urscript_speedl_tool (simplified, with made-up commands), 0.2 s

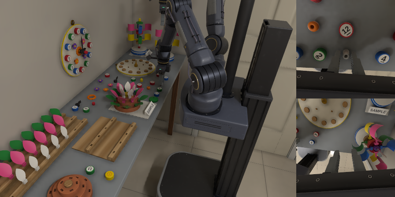R 109 381 1552, 0 100 0, 8 0 100, 27. L 106 653 1243, -1 100 0, 34 0 94, 23. Base. Camera 680, 2 53 85, 100 -4 0

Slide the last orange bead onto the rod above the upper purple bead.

right: speedl(in_tool([0.015, -0.109, 0.074, -0.01, 0.01, 0.08]), a=5)
right: rq_move(178)
left: speedl(in_tool([-0.004, -0.022, -0.124, 0.00, 0.00, 0.00]), a=5)
left: rq_move(202)
set_base([0.000, 0.000, 0.00])
